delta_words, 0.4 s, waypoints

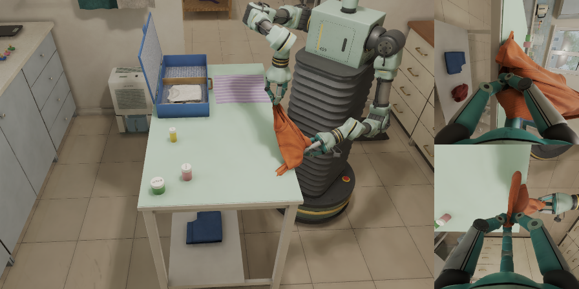R 223 768 1136, -2 100 -4, 89 0 -46, 1, tips 0 -5 147, 7 7 148, -8 6 149. L 342 989 1061, -90 32 -31, -10 -83 -55, 17, tips 0 -9 142, -16 -6 138, -12 20 144. Base. Camera 1855, 0 66 75, 100 1 0

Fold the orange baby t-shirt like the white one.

R right 2 up 3 away 3 tipaway 0 open 48t500532476i464476464m538476461 L right 10 up 3 away 10 cw 1 tipleft 1 open 38t500481482i485525475m547501463 B500500500
